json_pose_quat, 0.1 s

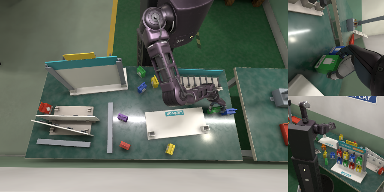R 472 123 57, 53 -15 -84, 27 96 0, 49, tips 13 7 105, 18 68 105, 3 69 105, -11 63 102, -23 64 92. Base. Camera 485 -410 920, -30 18 -94, 42 91 4
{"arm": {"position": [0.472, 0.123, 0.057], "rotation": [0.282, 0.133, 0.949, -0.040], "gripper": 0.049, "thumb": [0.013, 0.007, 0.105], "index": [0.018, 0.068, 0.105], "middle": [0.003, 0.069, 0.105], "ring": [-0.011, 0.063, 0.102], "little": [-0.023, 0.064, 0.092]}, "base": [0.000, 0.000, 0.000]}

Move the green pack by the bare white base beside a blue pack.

{"arm": {"position": [0.473, 0.122, 0.053], "rotation": [0.279, 0.136, 0.950, -0.040], "gripper": 0.034, "thumb": [0.012, 0.014, 0.105], "index": [0.018, 0.063, 0.105], "middle": [0.003, 0.067, 0.105], "ring": [-0.011, 0.062, 0.102], "little": [-0.023, 0.065, 0.092]}}
